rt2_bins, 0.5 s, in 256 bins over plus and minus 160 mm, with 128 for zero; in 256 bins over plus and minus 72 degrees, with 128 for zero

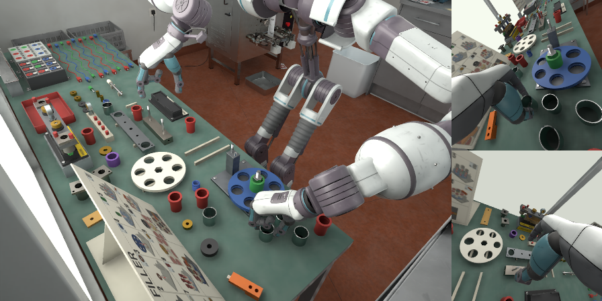R 660 -1 225, 0 -1 -100, 94 -34 0, 61, tips 21 3 153, 21 113 154, 9 55 92. L 638 483 42, 0 0 -100, -51 86 0, 16, tips 21 -33 153, 23 -85 155, 9 -54 89. Base. Camera 1019 753 710, -48 -57 -67, -78 62 3

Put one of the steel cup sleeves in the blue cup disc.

0 128 128 128 128 128 128 126 128 128 128 128 128 128 128 128 128 116 85 168 128 128 128 253 128 127 128 128 130 128 128 128 123 128 128 128
